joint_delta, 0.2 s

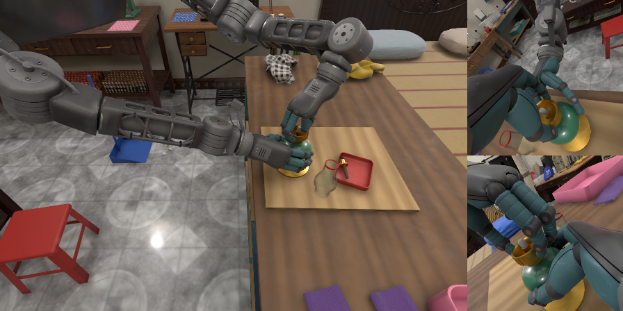R joints 62 -10 -102 43 152 12 0, 613 271 84, 5 89 -45, 100 -5 0, 75, tips 14 2 125, 21 91 125, 4 92 125, -12 87 122. L joints 50 27 -25 58 73 -97 -84, 613 272 135, 0 1 -100, 7 100 1, 44, tips 14 -17 124, 24 -75 125, 6 -76 125, -10 -43 56. Torso joints 373. Base. Camera 870 -176 541, -53 47 -70, 68 73 -2

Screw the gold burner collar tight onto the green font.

R500500501500499499500485t500513500i499494500m500494500r500500500 L387537558674440632791507t500504500i499497500m500497500r500500500
